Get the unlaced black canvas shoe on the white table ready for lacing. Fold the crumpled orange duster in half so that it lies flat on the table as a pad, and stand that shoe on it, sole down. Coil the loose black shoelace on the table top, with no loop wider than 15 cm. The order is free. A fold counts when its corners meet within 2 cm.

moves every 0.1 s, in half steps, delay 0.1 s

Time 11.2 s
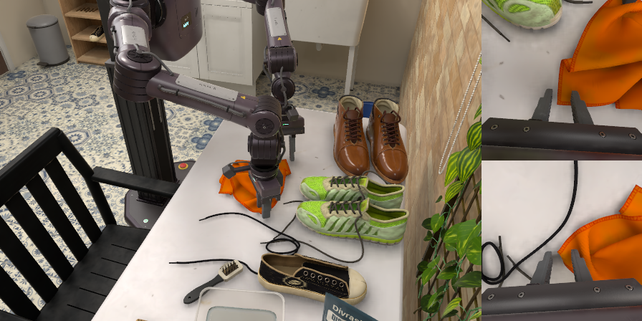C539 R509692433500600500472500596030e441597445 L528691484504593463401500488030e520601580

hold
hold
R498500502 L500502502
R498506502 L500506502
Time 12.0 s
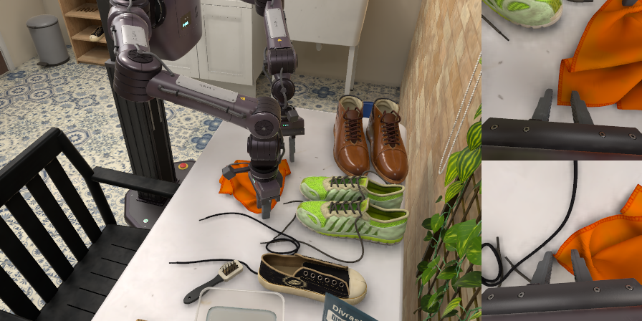C539 R509693433500600500472500596030e441597445 L528692484504593463401499488030e520602580

hold
L498498502
hold
hold
R497500504 L497500504
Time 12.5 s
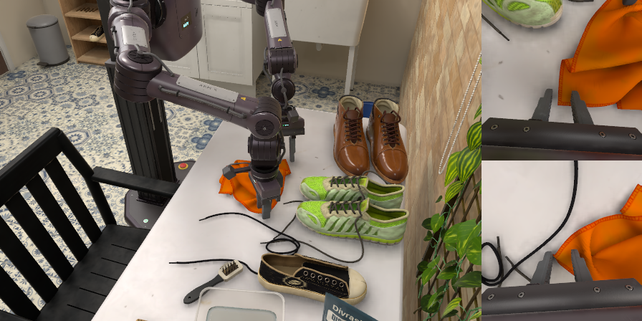C539 R509693433500600500472500596030e441597445 L528692484504593463401500488030e520601580

R497502504 L497504504
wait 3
R500502502
R500502502500500500490 L499504504500500498471
R498502502500500500490
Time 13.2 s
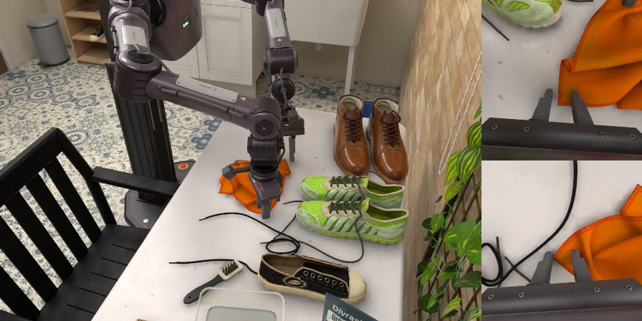C539 R509693433500600500472500596030e441597445 L528692484504593462401500488030e520602580

R500502502500500500490
hold
hold
R498502500500500500490
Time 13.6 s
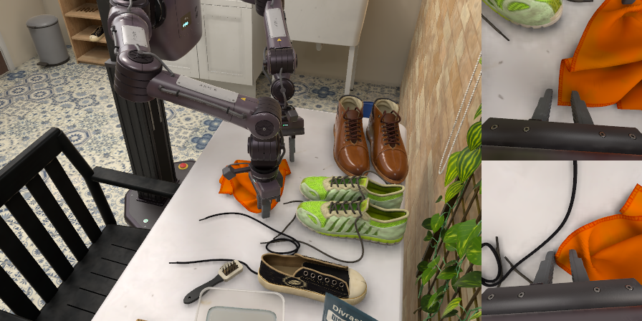C539 R509693433500600500472500596020e441598445 L528692484505593462401500488030e520602580

R498502500500500500490
R498502502498500500494
R498502502498500500495
R498502502500500500495
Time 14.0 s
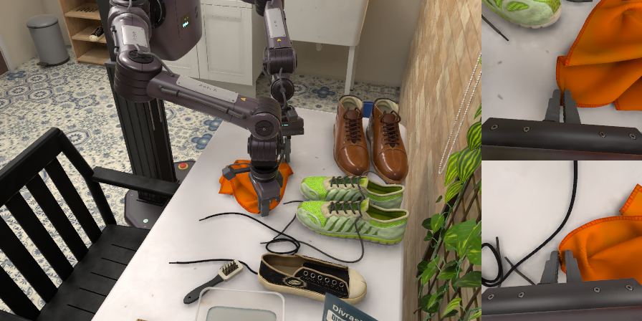C539 R509693433500600500472500596010e441598445 L528692484504593462401500488005e520602580

hold
hold
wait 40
R501476504 L505478509
R505446509 L507448517
